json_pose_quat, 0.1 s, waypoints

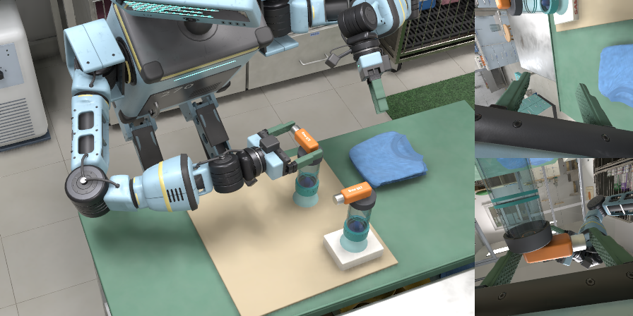R 497 102 187, -7 100 -2, -100 -7 -2, 100. L 538 281 249, 76 -10 -65, -56 40 -72, 68. Base. Camera 1535 -617 1446, -61 32 -73, 46 89 1
{"right": {"position": [0.497, 0.102, 0.187], "rotation": [0.484, -0.525, 0.481, 0.508], "gripper": 0.100}, "left": {"position": [0.538, 0.281, 0.249], "rotation": [0.327, -0.478, 0.771, -0.265], "gripper": 0.068}, "base": [0.000, 0.000, 0.000]}

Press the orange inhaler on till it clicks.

{"right": {"position": [0.497, 0.102, 0.189], "rotation": [0.484, -0.526, 0.481, 0.508]}, "left": {"position": [0.539, 0.280, 0.249], "rotation": [0.328, -0.475, 0.772, -0.266]}}
